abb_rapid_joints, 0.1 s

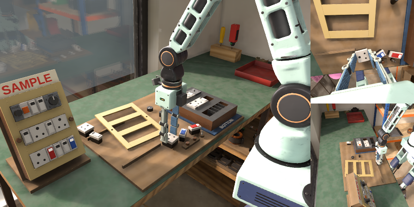R joints 3 21 1 131 -1 28 3, 386 -9 61, 0 0 -100, -7 -100 0, 43. Torso joints 385. Base. Camera -5 668 611, 48 -73 -49, -83 -56 2
MoveAbsJ [2.6,20.9,1.2,131.0,-0.8,28.0,3.1], vmax, fine, tool0;
g_MoveTo 42.7;
Set_torso [384.5];
Set_base [0.0,0.0,0.0];

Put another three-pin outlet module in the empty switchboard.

MoveAbsJ [2.7,17.8,1.3,130.5,-0.6,31.5,2.9], vmax, fine, tool0;
g_MoveTo 35.1;
Set_base [-0.1,-0.1,0.0];
